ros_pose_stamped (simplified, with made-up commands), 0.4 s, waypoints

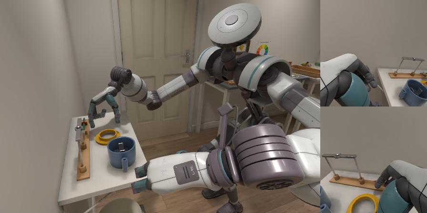R 833 27 945, 0 62 -79, 100 -1 0, 58, tips 21 4 153, 21 112 155, 9 54 93. L 756 464 1014, 1 -70 -71, -100 -2 0, 36, tips 21 -30 154, 30 -86 155, 6 -86 155. Base. Camera 878 785 1352, -34 -84 -42, -93 38 1
right_pose: {position: {x: 0.8333, y: 0.0265, z: 0.9447}, orientation: {x: -0.672, y: -0.664, z: -0.231, w: 0.232}}
right_gripper: {position: 0.0585}
right_thumb: {thumb_x: 0.0212, thumb_y: 0.0041, thumb_z: 0.1534}
right_index: {index_x: 0.0211, index_y: 0.1119, index_z: 0.1549}
right_middle: {middle_x: 0.0086, middle_y: 0.0542, middle_z: 0.0931}
left_pose: {position: {x: 0.7561, y: 0.4640, z: 1.0144}, orientation: {x: 0.660, y: -0.650, z: 0.269, w: 0.265}}
left_gripper: {position: 0.0356}
left_thumb: {thumb_x: 0.0215, thumb_y: -0.0301, thumb_z: 0.1535}
left_index: {index_x: 0.0296, index_y: -0.0859, index_z: 0.1547}
left_middle: {middle_x: 0.0057, middle_y: -0.0861, middle_z: 0.1548}
base: {forward: 0.0000, left: 0.0000, turn_left: 0.000}

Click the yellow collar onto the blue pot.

right_pose: {position: {x: 0.8325, y: 0.0566, z: 0.9121}, orientation: {x: -0.674, y: -0.665, z: -0.228, w: 0.230}}
right_gripper: {position: 0.0568}
right_thumb: {thumb_x: 0.0212, thumb_y: 0.0066, thumb_z: 0.1534}
right_index: {index_x: 0.0212, index_y: 0.1100, index_z: 0.1549}
right_middle: {middle_x: 0.0086, middle_y: 0.0542, middle_z: 0.0932}
left_pose: {position: {x: 0.7560, y: 0.4644, z: 1.0141}, orientation: {x: 0.659, y: -0.649, z: 0.270, w: 0.266}}
left_thumb: {thumb_x: 0.0213, thumb_y: -0.0303, thumb_z: 0.1529}
left_index: {index_x: 0.0296, index_y: -0.0862, index_z: 0.1547}
left_middle: {middle_x: 0.0056, middle_y: -0.0859, middle_z: 0.1547}
